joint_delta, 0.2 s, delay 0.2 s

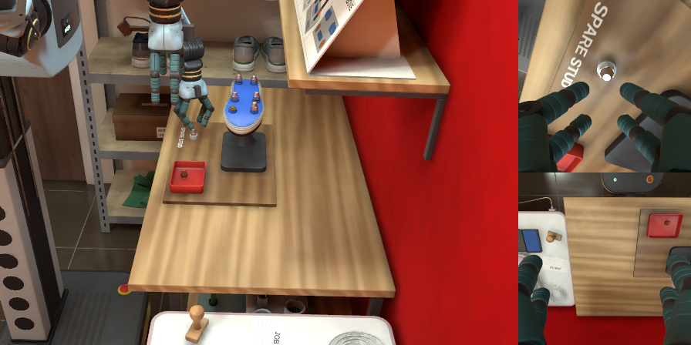R joints -18 137 32 128 -50 68 141, 359 -199 419, 0 0 -100, 0 100 0, 112, tips 19 -66 131, 19 66 131, -19 66 131, -19 -66 131. L joints 67 62 -110 110 -116 49 85, 375 242 78, 6 -13 -99, 88 47 -1, 27, tips 18 22 131, 19 -22 131, -19 -21 131, -19 21 131. Torso joints 813. Base. Camera 496 -1264 940, 4 82 -57, 100 -2 5

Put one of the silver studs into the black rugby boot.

L498500499497498499498501t500500500i500499500m500501499r500500500 B500500500
